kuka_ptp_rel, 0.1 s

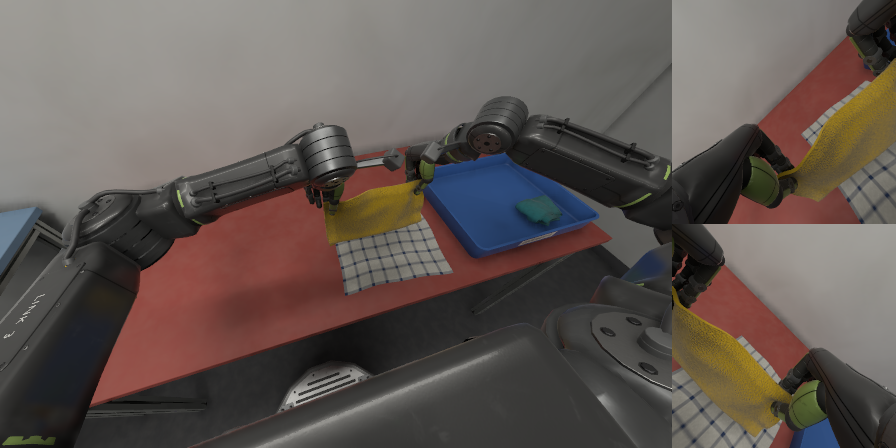R joints 66 80 -59 122 71 -67 33, 444 -324 230, 0 0 -100, 98 17 0, 5, tips 14 28 125, 20 47 125, 4 47 126, -12 47 121, -28 49 109. L joints 81 -1 -77 97 46 -100 79, 445 -120 228, -2 1 -100, -99 16 2, 3, tips 15 -28 124, 20 -46 124, 5 -46 125, -13 -47 122, -28 -49 109. Torso joints 466. Base. Camera 96 -23 609, 59 -18 -78, -30 -96 0

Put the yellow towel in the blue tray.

R: PTP_REL {A1 -0.01, A2 -0.02, A3 -0.01, A4 -0.07, A5 0.01, A6 0.03, A7 -0.05}
R: GRIP(0.0)
L: PTP_REL {A1 0.00, A2 -0.03, A3 -0.01, A4 -0.08, A5 0.00, A6 0.04, A7 -0.04}
L: GRIP(0.0)
SET_base({forward -0.3, left -17.4, turn_left -0.06})
